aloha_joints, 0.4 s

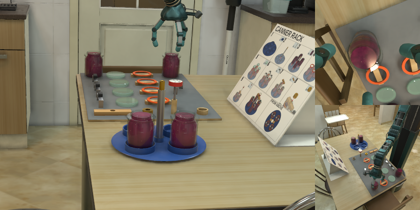R joints -19 35 53 8 -50 168, 599 195 136, -1 0 -100, -88 -48 1, 103, tips 0 -60 152, 52 30 152, -52 30 153. Torso joints 783. Base. Camera -175 -1592 509, 36 88 -30, 93 -36 5
[-0.338, 0.617, 0.929, 0.135, -0.869, 2.929, 0.70, 0.000, -0.060, 0.152, 0.052, 0.030, 0.152, -0.052, 0.030, 0.153, 0.783, 0.000, 0.000, 0.000]

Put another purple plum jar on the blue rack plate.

[-0.346, 0.638, 0.885, 0.133, -0.839, 2.935, 0.70, 0.000, -0.060, 0.152, 0.052, 0.030, 0.152, -0.052, 0.030, 0.153, 0.783, 0.000, 0.000, 0.000]
